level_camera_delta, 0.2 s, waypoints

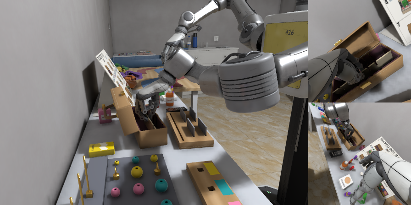R 107 150 1151, 0 100 0, -73 0 -69, 104, tips 9 -10 133, 25 112 135, 7 113 135, -11 113 131. L -33 298 745, -4 100 1, 98 4 20, 0, tips 17 -43 133, 26 -59 135, 7 -58 135, -11 -46 60. Base. Camera 354, -1 31 95, 100 3 0

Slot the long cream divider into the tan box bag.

R500500500 L500504499500500500500t498481492i498509497m499510495r500500500 B500500500
